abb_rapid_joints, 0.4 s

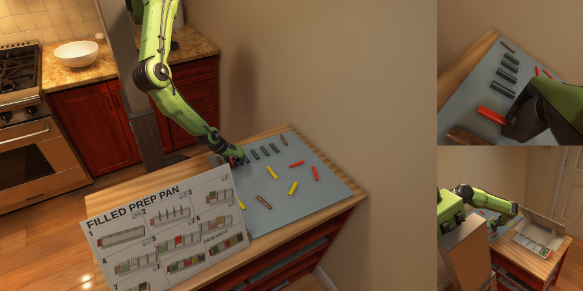R joints -45 45 74 4 52, 162 -492 24, 1 -3 -100, 98 -20 1, 0, tips 15 36 125, 15 58 127, 6 43 74, -10 40 66. Torso joints 927. Base. Camera -200 -1113 830, 31 65 -69, 90 -44 -1
MoveAbsJ [-44.8,44.6,74.4,4.0,52.2], vmax, fine, tool0;
g_MoveTo 0.1;
Set_thumb [15.0,35.7,124.8];
Set_index [15.5,58.5,127.0];
Set_middle [6.4,43.1,73.6];
Set_ring [-9.9,40.3,66.0];
Set_torso [927.1];
Set_base [0.0,0.0,0.0];

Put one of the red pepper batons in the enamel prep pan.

MoveAbsJ [-46.6,45.8,75.8,3.7,54.1], vmax, fine, tool0;
g_MoveTo 0.0;
Set_thumb [16.1,45.0,122.3];
Set_index [17.7,47.0,123.4];
Set_middle [6.4,43.1,70.6];
Set_ring [-9.9,40.3,63.0];
Set_base [-0.2,0.0,0.0];
